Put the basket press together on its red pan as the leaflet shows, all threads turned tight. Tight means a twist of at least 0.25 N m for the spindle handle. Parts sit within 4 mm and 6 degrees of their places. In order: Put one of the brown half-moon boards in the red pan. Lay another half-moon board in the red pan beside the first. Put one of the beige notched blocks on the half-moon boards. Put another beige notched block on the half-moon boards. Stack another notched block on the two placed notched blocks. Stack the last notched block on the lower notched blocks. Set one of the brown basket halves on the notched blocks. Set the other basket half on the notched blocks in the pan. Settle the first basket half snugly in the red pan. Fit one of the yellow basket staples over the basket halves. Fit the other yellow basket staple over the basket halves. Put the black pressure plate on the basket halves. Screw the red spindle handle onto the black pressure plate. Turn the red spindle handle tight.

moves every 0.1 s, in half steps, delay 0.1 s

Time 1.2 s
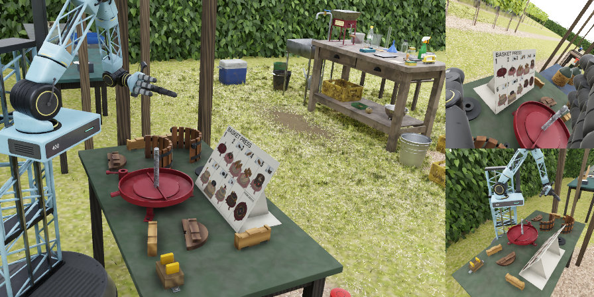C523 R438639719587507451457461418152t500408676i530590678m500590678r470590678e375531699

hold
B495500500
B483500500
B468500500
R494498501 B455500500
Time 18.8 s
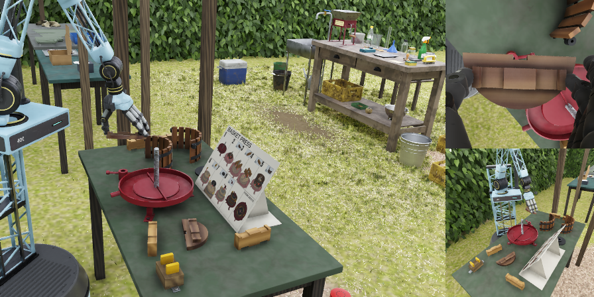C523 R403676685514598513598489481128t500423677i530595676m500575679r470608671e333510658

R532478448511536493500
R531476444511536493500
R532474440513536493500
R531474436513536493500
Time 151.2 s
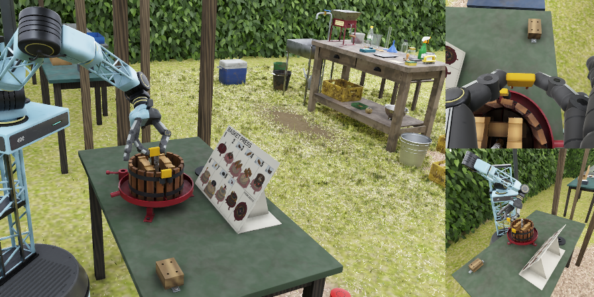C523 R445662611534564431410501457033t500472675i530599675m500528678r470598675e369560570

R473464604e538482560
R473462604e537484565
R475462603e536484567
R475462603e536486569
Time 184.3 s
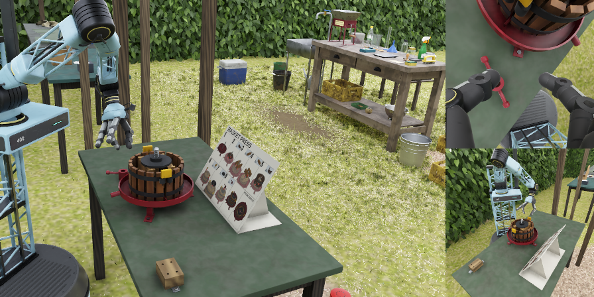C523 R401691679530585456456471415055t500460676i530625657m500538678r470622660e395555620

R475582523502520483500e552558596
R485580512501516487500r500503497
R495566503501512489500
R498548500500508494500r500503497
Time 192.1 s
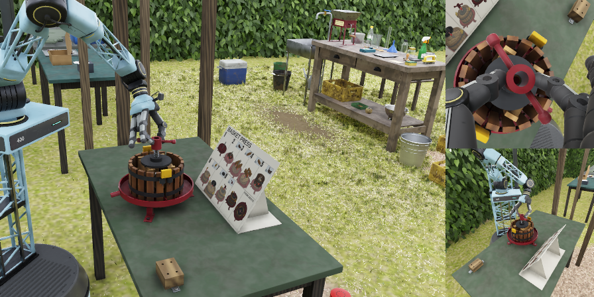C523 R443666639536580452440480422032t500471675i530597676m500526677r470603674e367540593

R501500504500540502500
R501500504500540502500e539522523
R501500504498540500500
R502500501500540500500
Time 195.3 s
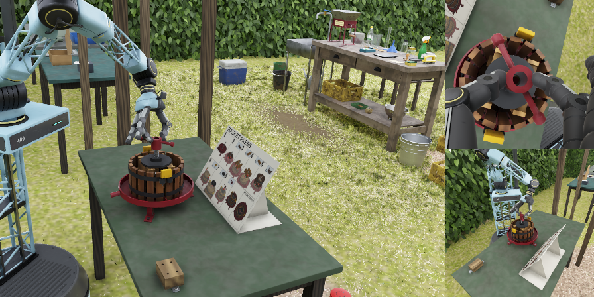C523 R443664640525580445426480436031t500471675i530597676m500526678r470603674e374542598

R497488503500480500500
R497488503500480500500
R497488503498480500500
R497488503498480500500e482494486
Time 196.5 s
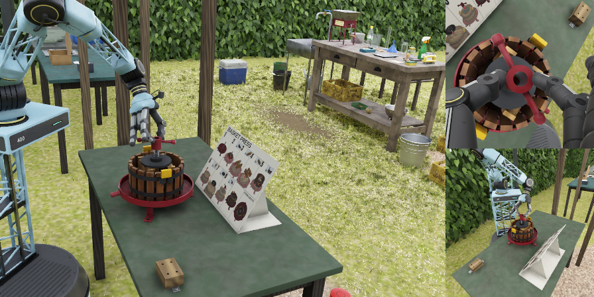C523 R443664639539580455447479418031t500471675i530597676m500526678r470603674e366539592

R499484504
R499498502
hold
hold
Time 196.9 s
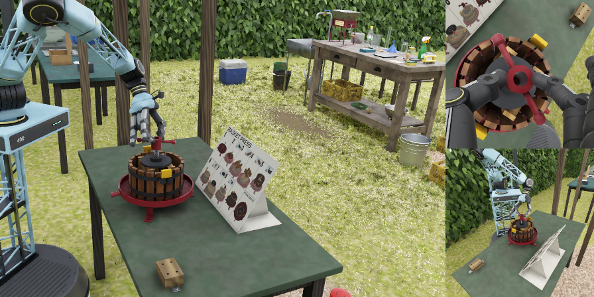C523 R443664640540580455447480417031t500472675i530597676m500526678r470603674e365539592

hold
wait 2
R499496504498518500500
R500498506500534502500
R501498506500540502500
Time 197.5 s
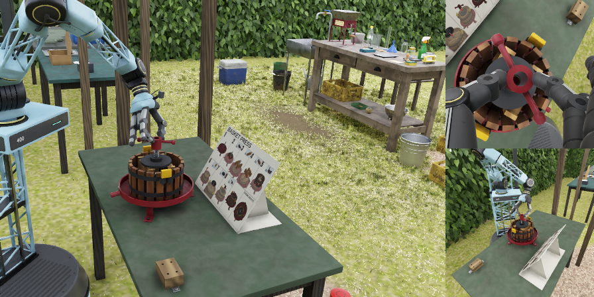C523 R443664640536580452441480422031t500472675i530597676m500526678r470603674e367540593

R501498506500540502500t500522491
R501498506498540500500e539520525
R501498504498540500500
R501498504499540502500
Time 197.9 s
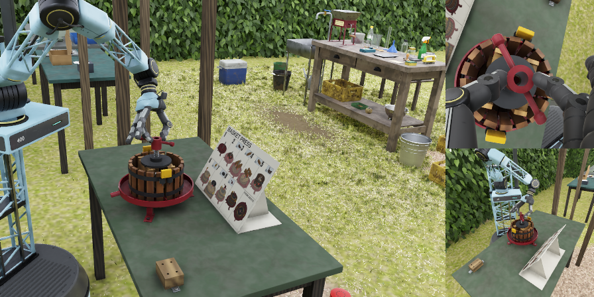C523 R443664640521580444421480442031t500472675i530597676m500527678r470603674e374543598

R501498504500540502500
R503498503500540502500
R503498503500540502500
R503498503499540502500
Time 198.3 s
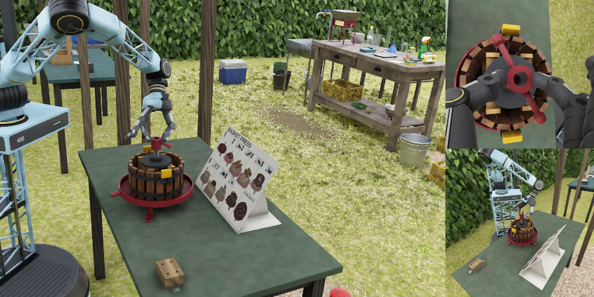C523 R443664640503580441408479467031t500472675i530597676m500527678r470603674e381546602

R501498504500538500500e525522510
R500494502500524500500
R499490502
hold
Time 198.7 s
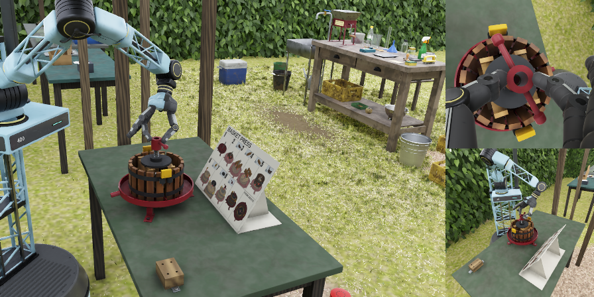C523 R444664640491580441403480488031t500472675i530597676m500527678r470603674e385550604

hold
R497482503498494500500
R497476503498486500500
R497474503500482500500
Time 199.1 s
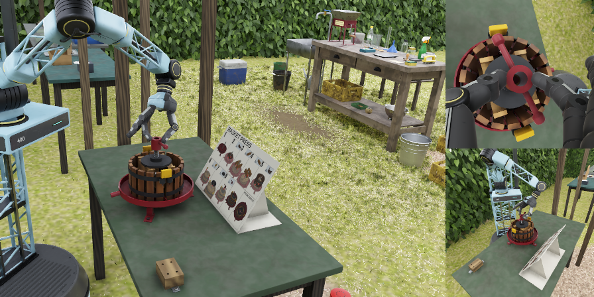C523 R444663640492580441403479485031t500472675i530597676m500526678r470603674e384550604

R497480503500482502500t500525491m500462482
R497492503500482502500t500525491
R497492503500482500500
R494494501500482500500t500524491m500465481
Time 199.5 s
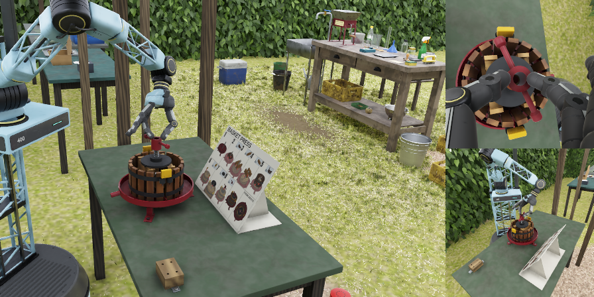C523 R444661640500580440406479472022t500475674i530597676m500520678r470603674e381546603

R494494500498482500500
R494498501498480500500
R491504498499480502500t500516493m500488494
R491502498500482502500
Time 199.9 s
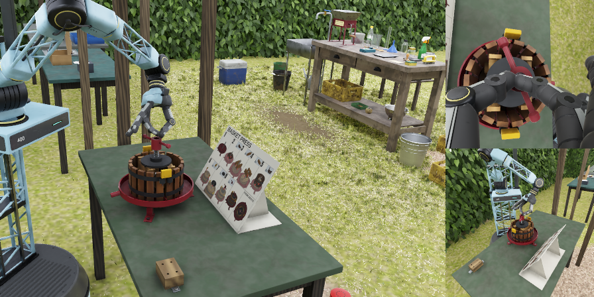C523 R444660641509580440411480459000t500483672i530597676m500501668r470602674e378544603

Rt500492504i500528481m500515510r500522483
R493504498500496502500m500511509
Rm500509507
Rt500494502m500500502
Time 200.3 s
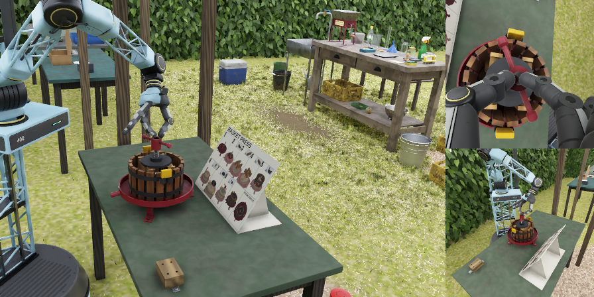C523 R443659640513580441414480453007t500481674i530621660m500511677r470616664e376542602

Ri500502498m500496501
R500500500500500500500
Rt500503500i500499500m500492497r500505496
Rt500515495i500495504m500479488r500502499
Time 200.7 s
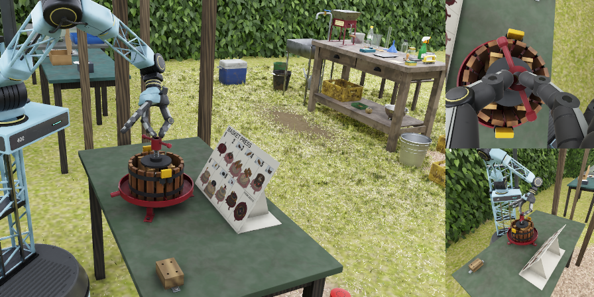C523 R443659641514580441414480453007t500478675i530624657m500508678r470619662e376542602

Rt500525490i500493506m500468479r500497502
Rt500523490i500492506m500472482r500492506
Rt500518492i500492506m500479487r500492506
Rt500512495i500494505m500484492r500494505
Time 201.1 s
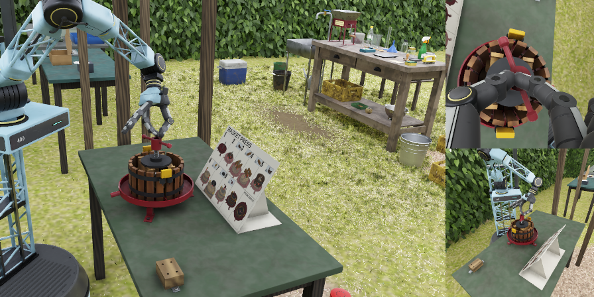C523 R443659641514580441414480453000t500483674i530616664m500500674r470616664e376542602

Rt500496503i500492505m500504502r500492505
Rt500464509i500486508m500531510r500488507
Rt500439508i500481510m500577509r500486508
Rt500435502i500484508m500585501r500485507
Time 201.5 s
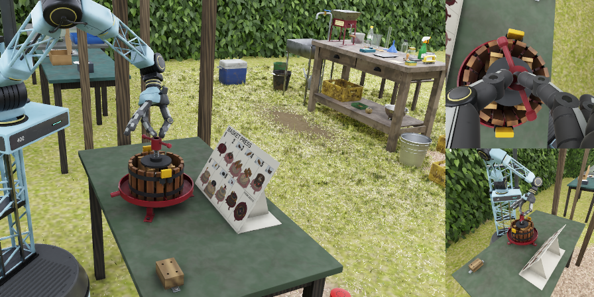C523 R443659641514580441414480453025t500468681i530604671m500516681r470604672e375542602

Rt500452493m500560493r500488505
hold
Rt500485494i500498501m500509496
hold
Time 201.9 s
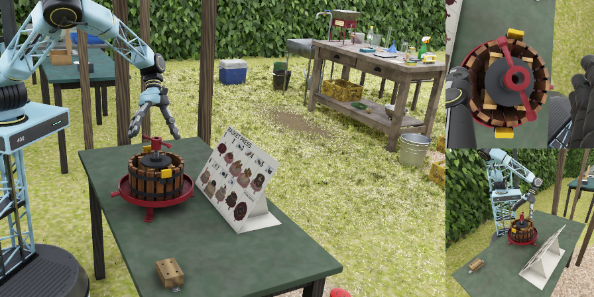C523 R443659640513580441414480453152t500412679i530592678m500589679r470591678e376542602

R500500492500496500500m500501499
R495502472498488500500t500498499
R491504451497482503500t500500499m500499500
R488506439497480503500t500501500
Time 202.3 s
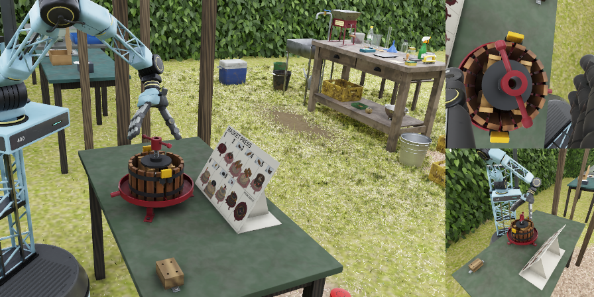C523 R443660637516579441417479448152t500407676i530591678m500591678r470591678e374541600

R487506435499480502500e454486456
R481506433498480500500e447484456
R472504431498482500500e441480464
R460504434498490500500e437476471
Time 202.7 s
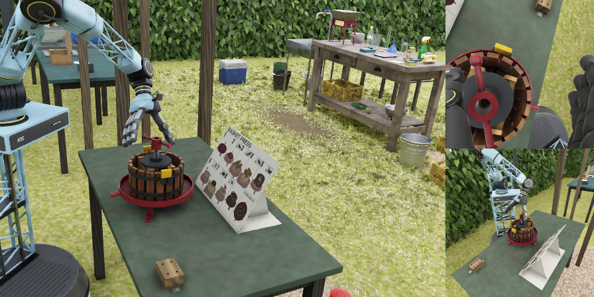C523 R439661623523579443426476437152t500407676i530591678m500591678r470591678e364538592

R446502442e437474479
R426502459e436470492
R412502488e444468506
R413502522e464470522
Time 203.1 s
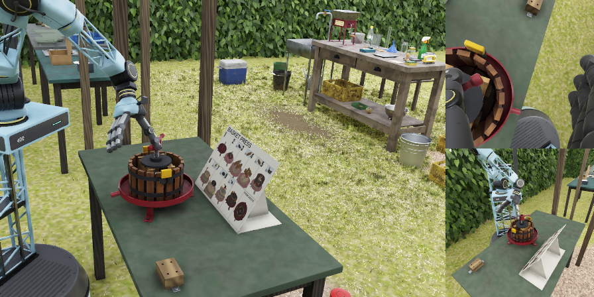C523 R426662612525579444428477435152t500406676i530591678m500591678r470591678e350532588

R430504551499500502500e494478533
R458504577t500502500e528494538
R490502589t500501500e555510537
R524504587e574524532
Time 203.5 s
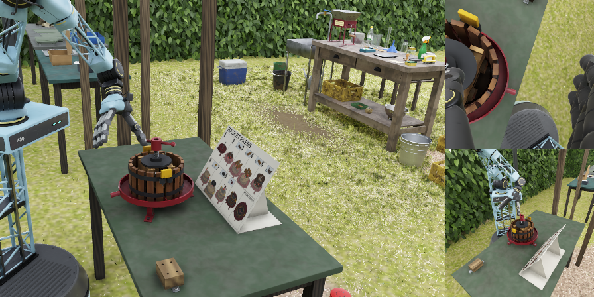C523 R414662625525578443428476435152t500408676i530591678m500591678r470591678e348527594

R557504568e576532524
R581502541e567536512
R589500508t500498499e548534496
R583502470e526528479
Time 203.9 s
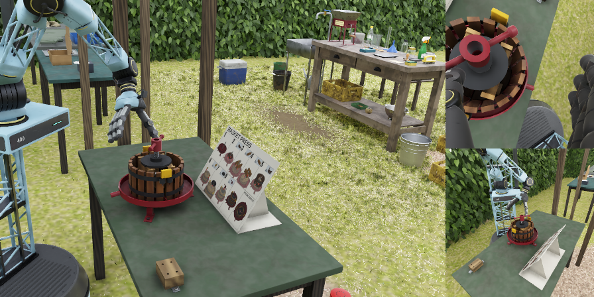C523 R427662637524578443428475435152t500409676i530591678m500591678r470591678e363533599

R566502442t500497499e502518467
R537500418e475504459
R504502410e454490458
R468502415e437478465
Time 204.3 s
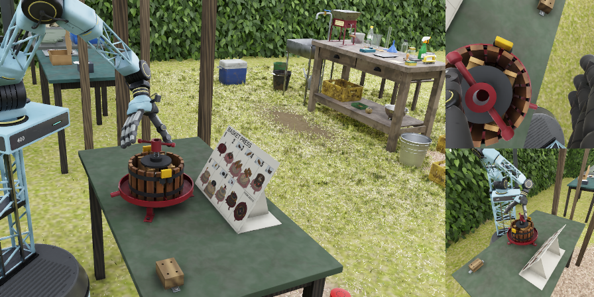C523 R438663624524579443428475435152t500405675i530591678m500591678r470591678e364538593

R440502435e430470477
R417502466t500502501e434464494
R411502498t500503501e449466511
R418502534t500503502e473472525
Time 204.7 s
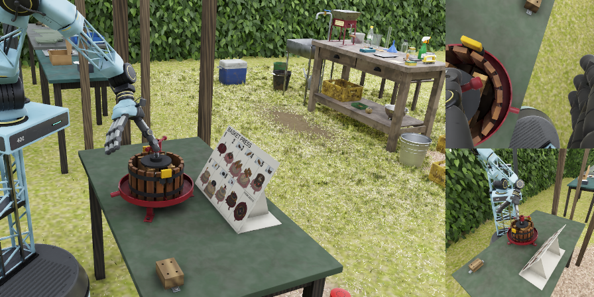C523 R425664613525579443428476435152t500405675i530591678m500591678r470591678e351532588

R437502562t500503501e505484534
R468504583t500502501e539500538
R502504588e563514537
R537504581e574528531
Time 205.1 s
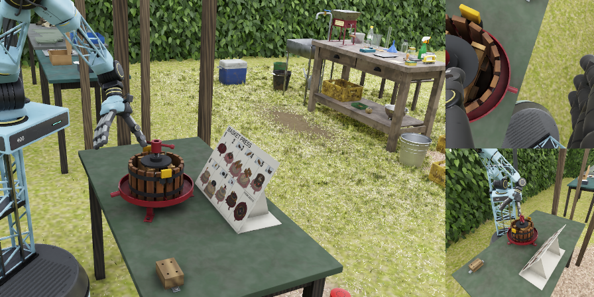C523 R414664626525578443428476435152t500409676i530591678m500591678r470591678e350528595

R565502562e573536520
R584502530t500498499e559536505
R590502496e541532490
R581502461t500497499e516524475
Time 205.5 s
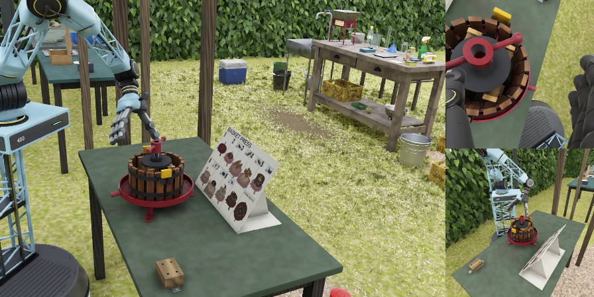C523 R428665636524578443428475435152t500409677i530591678m500591678r470591678e365535599

R557500434e491512463
R525500413t500498499
R492502411
R457502420
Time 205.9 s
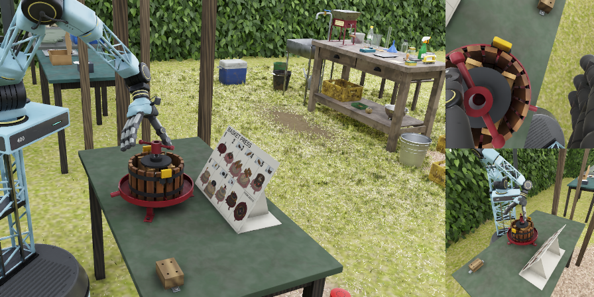C523 R438665622524579443428475435152t500406675i530591678m500591678r470591678e365538593

R430502444t500501500e433468480
R413500475e441468495
R412504510t500502501
R423504547t500502501
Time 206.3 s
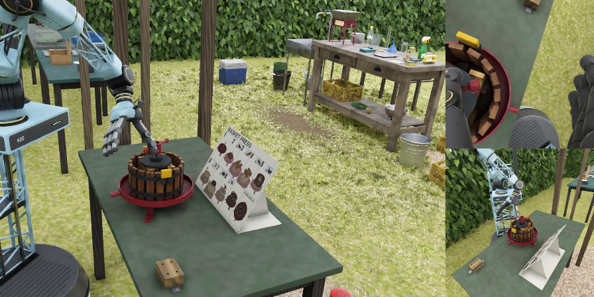C523 R423665613525578443428476435152t500406675i530591678m500591678r470591678e351532588

R446504572t500502501
R479502588e546508536
R512502586e564522531
R536504569e566526524
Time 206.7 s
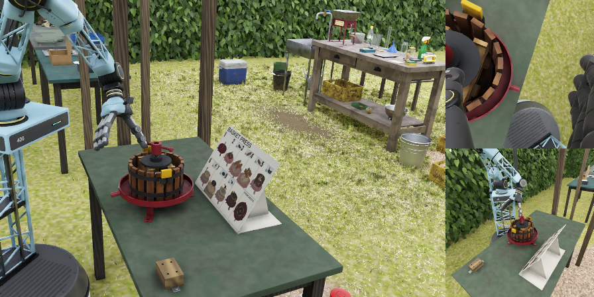C523 R414666628525578443428476435152t500408676i530591678m500591678r470591678e353529596

R541502547e552524518
R524500523
hold
R500500500t500498499
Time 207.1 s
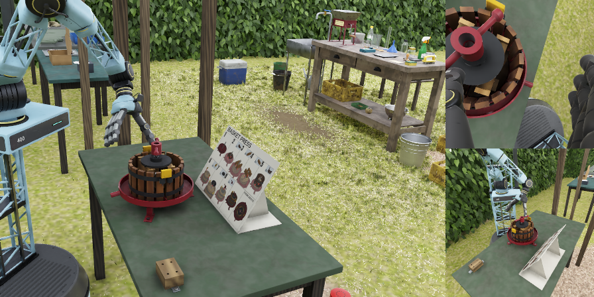C523 R421666636524578443428475435152t500409676i530591678m500591678r470591678e364534600

R500500500
R511500501
R533500506
R558500502
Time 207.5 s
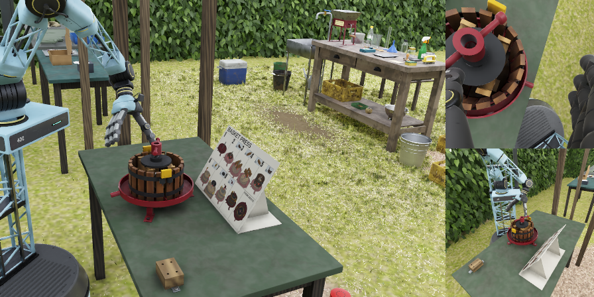C523 R422666636525578443428475435152t500408676i530591678m500591678r470591678e364534600

R576502482
R573502456e511522470
R554502430e489514457
R524502415t500498500e468500455
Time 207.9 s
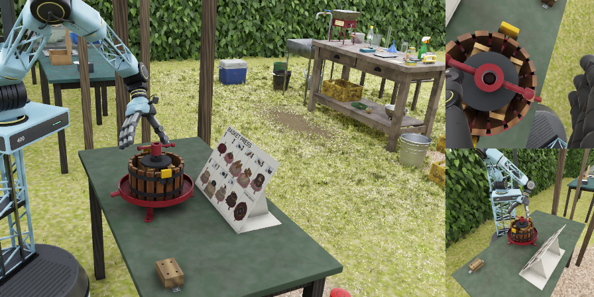C523 R437667631524579443428475435152t500407676i530591678m500591678r470591678e369539597

R485500411t500499500e446484460
R455500423e436474469
R428502446t500503501e434468484
R413504477e444466500
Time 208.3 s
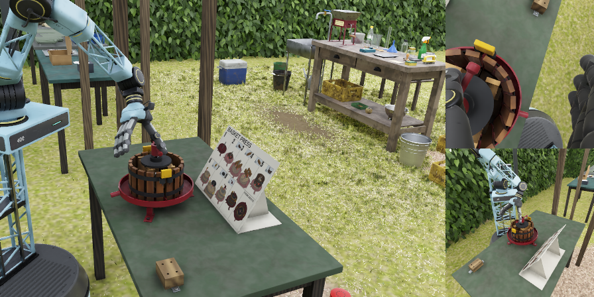C523 R432667614525579443428476435152t500405675i530591678m500591678r470591678e359536589

R413504514t500503501e465470515
R425502546e490478527
R448504571t500502501
R481502586
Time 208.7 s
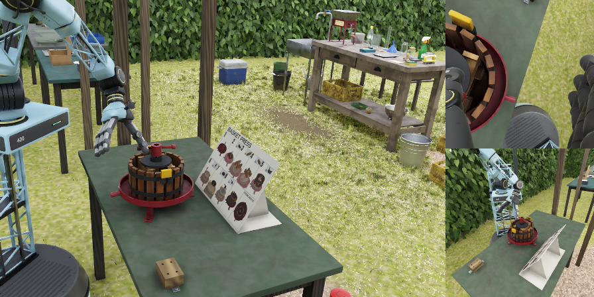C523 R415668618526578443428476435152t500408676i530591678m500591678r470591678e351530591

R516504587
R546504575e573532527
R573502551e567538512
R586502519t500498499e549536500
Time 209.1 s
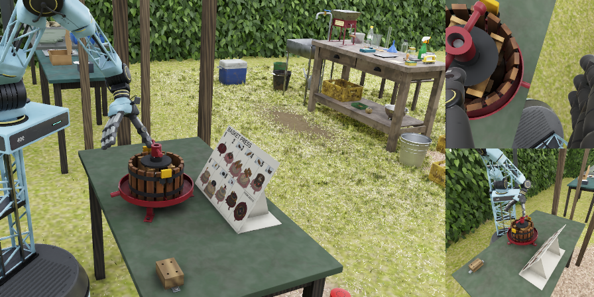C523 R420668635525578443428475435152t500410677i530591678m500591678r470591678e363533599

R587502484t500497499e529530484
R572500452e505520470
R549500425501500498500t500497499
R517502413
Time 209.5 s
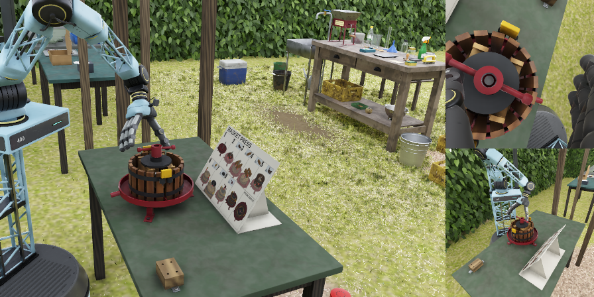C523 R437669630524579443428475435152t500407676i530591678m500591678r470591678e370540597

R481502412
R450502426t500501500e438474468
R424500452e438468483
R416502480t500503500e448468499
